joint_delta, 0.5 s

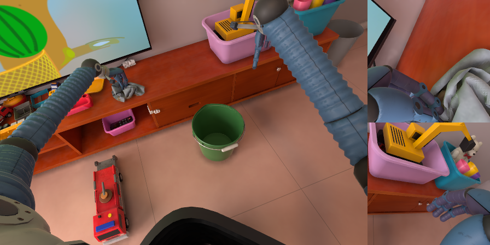R joints 70 3 -49 85 15 -94 48, 868 121 656, 0 0 -100, 100 0 0, 116, tips 15 -27 139, 23 111 142, 6 111 142, -11 111 137. L joints 28 55 -7 69 67 -49 -18, 725 793 396, 0 0 -100, -100 2 0, 0, tips 13 -33 144, 24 -43 143, 6 -46 143, -10 -42 138. Torso joints 145. Camera 184 43 1159, 48 34 -81, 44 -89 -12

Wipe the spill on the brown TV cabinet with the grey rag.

R500500500499500500499500 L396523535605474521582500t505457490i492522488m499515492
